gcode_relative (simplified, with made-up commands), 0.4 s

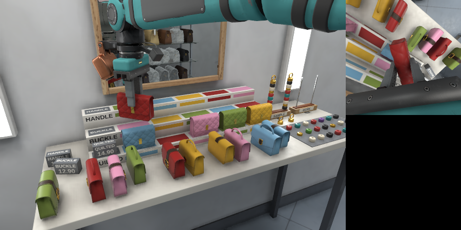R 693 190 212, -1 1 -100, -71 71 1, 30. Base. Camera 77 345 436, 84 -37 -40, -41 -91 -1

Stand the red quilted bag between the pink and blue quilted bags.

G91 G1 X28.1 Y-87.4 Z-23.7 A0.1 B-0.2 C22.5 S20.3
